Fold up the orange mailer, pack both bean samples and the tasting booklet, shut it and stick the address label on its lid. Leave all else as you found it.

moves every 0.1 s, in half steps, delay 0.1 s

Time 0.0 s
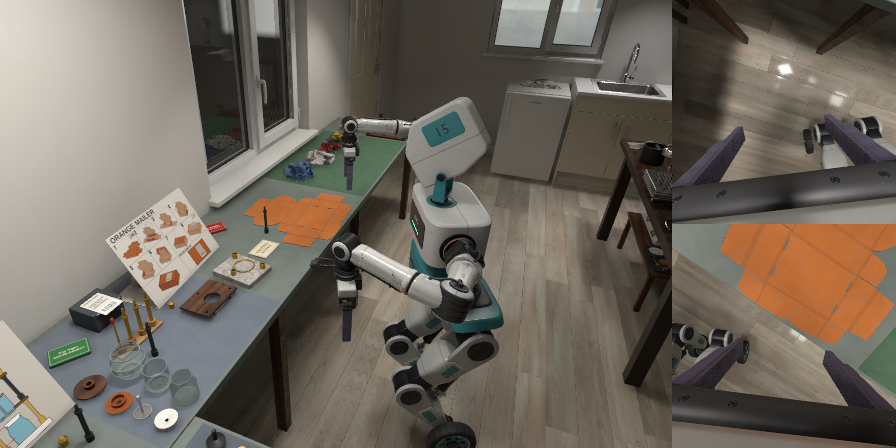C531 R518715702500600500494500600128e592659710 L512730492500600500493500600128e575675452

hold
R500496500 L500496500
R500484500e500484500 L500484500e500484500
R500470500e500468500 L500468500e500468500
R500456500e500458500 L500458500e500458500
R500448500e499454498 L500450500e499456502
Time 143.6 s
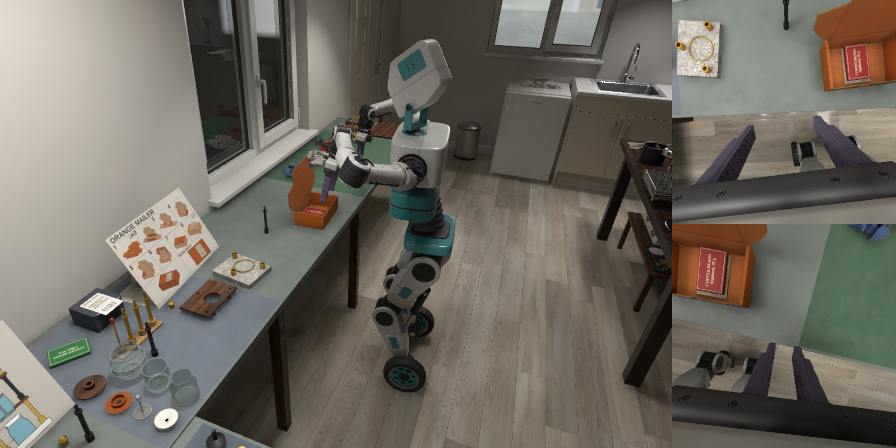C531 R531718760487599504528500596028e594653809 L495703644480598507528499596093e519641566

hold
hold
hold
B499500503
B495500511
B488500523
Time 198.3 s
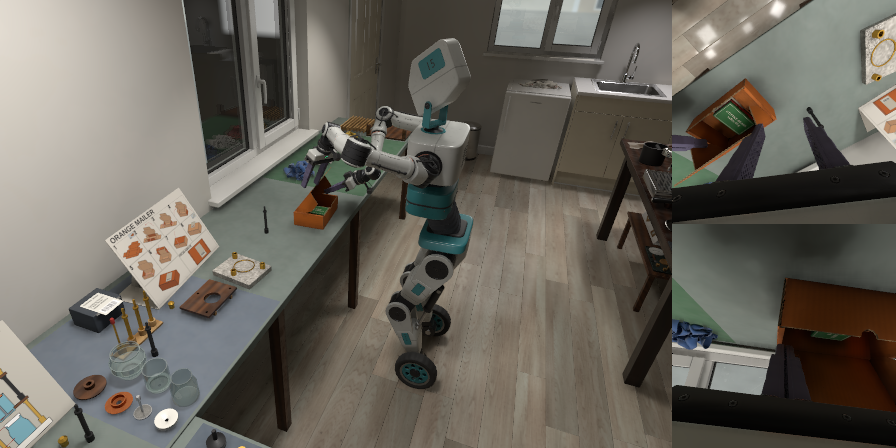C531 R491745739418552526469499405002e563662777 L476704675467594512431485429062e521637594

L499482533488532490500
L500490537490534493500e490492541
L501496540491536495500e491494545
L501500546491536495500
L503504549492534493500
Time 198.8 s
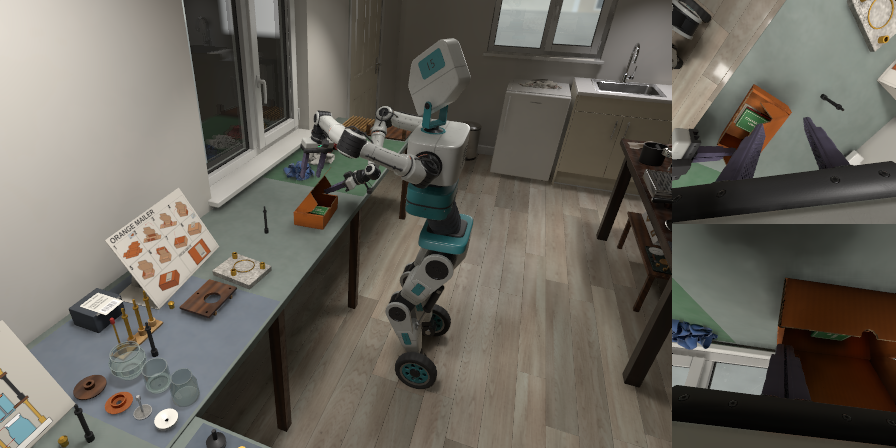C531 R491745739418551526470499405002e563662777 L476700685479597510411485457062e517634607

L502506551493534494500
L502504551493536494500
L503504549491536495500
L502504551491534495500
L502504551493534494500
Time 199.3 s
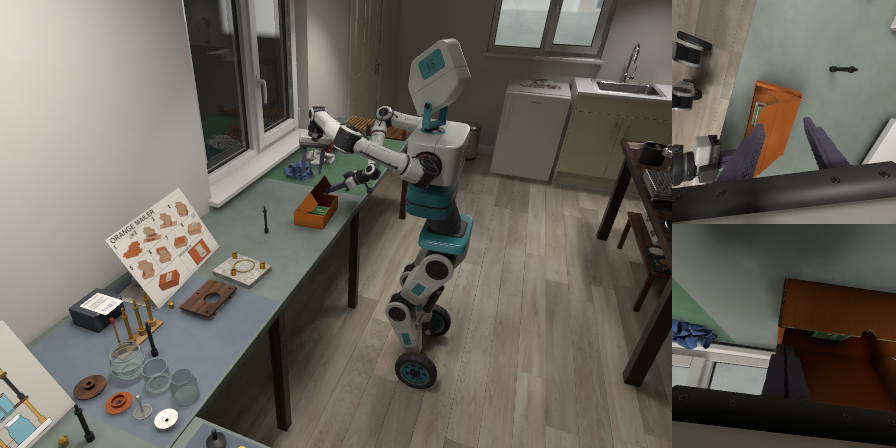C531 R491745739418552526470499405002e563662777 L477701700489599507401489494062e513637627

L503504549493536494500
L503504549491536495500
L503506547491534495500
L506528535495528496500
L512556522497518497500
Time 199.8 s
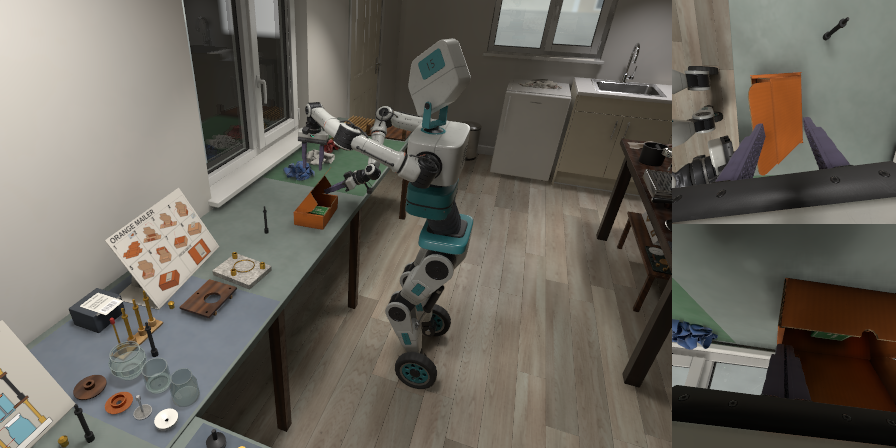C531 R491745739418552526470499405002e563662777 L477703712496600502403496524062e514640643

L521560506497508497500
L530544496497504495500
L530536490497500489500
L528544489495500480500
L521550493492500477500
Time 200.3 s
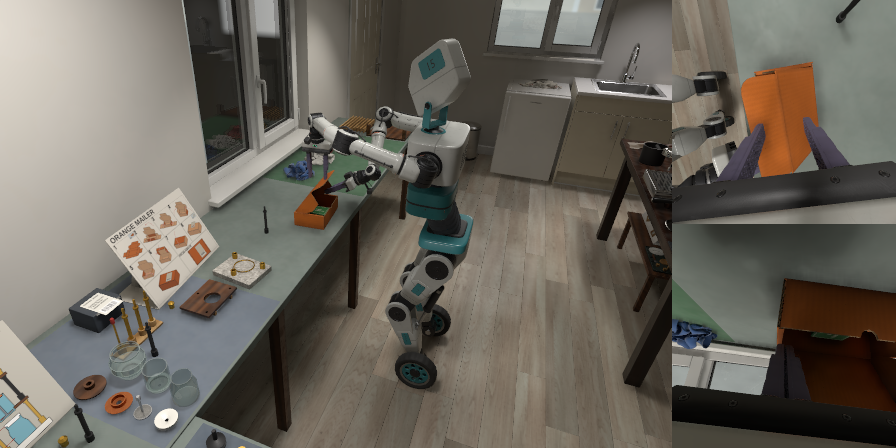C531 R492745739418550526470499405002e563663777 L484716713503600499405504530062e512646644

L514550496492500479497
L505544497
L500536500501500504494
L494530500506500516500e491492472
L489526503508500523492e494480465
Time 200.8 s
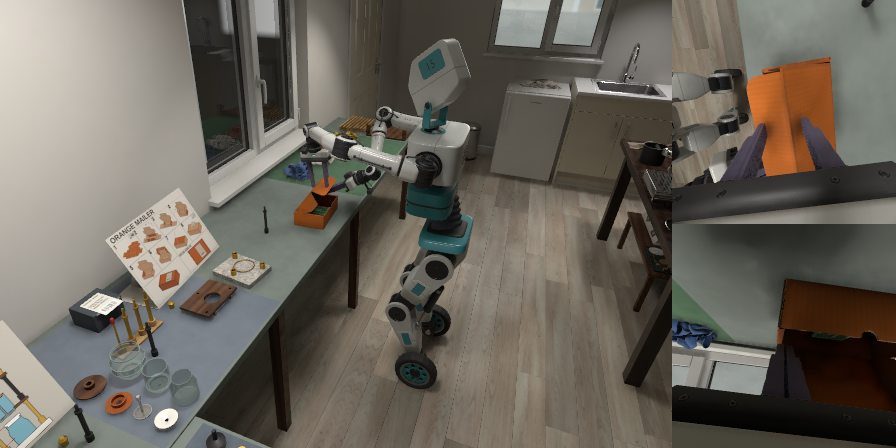C531 R491745739418551526470499405002e563663777 L486726712512599496405512530056e512654649

L487524502509500528500e494482465
L487526502507500525490
L482524503509500528488
L485524502509500532490
L489518503510500530492
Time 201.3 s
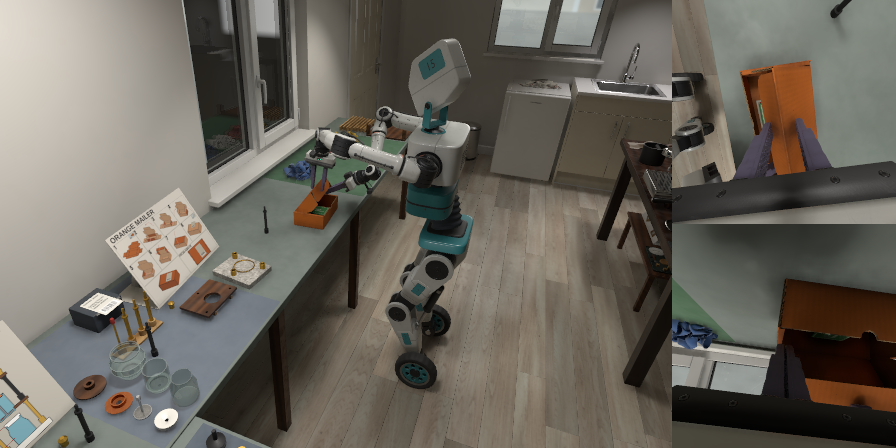C531 R491745739418551526470499405002e563663777 L482729714485599505406484530033e511649640

L491514502508500523491
L491512502505500518500
L494512500506500516490
L490510499507500521490
L492510500507500525494
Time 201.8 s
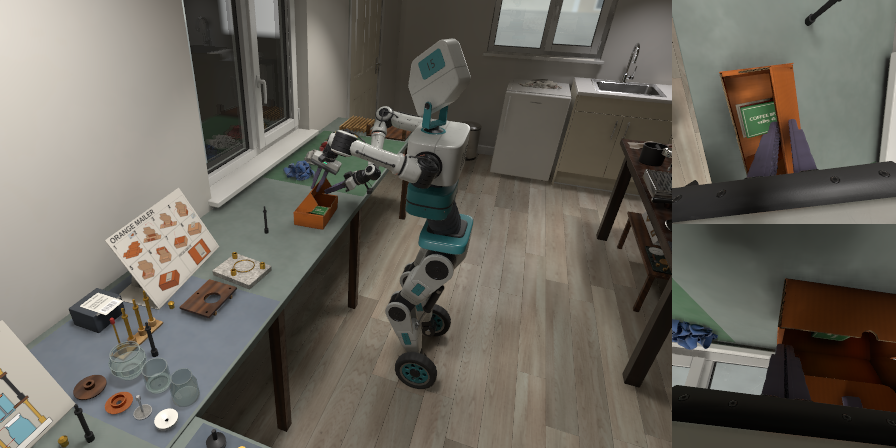C531 R491745739418551526469499405002e563662777 L479730714463592512412461527017e511644636

L492508500505500520500
hold
hold
R498500499500500500514
hold
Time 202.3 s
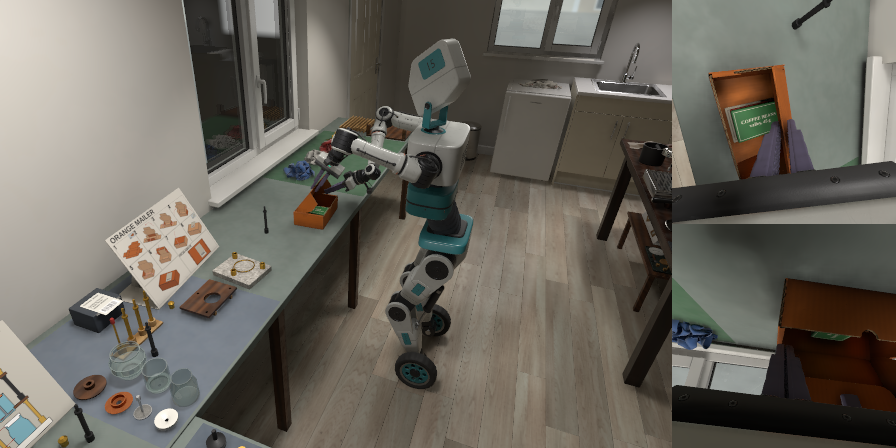C531 R491745739418552526470499405002e563662777 L478730715452586515418450526012e512642635

R500500500
hold
hold
R525496493
R561488484e502492501
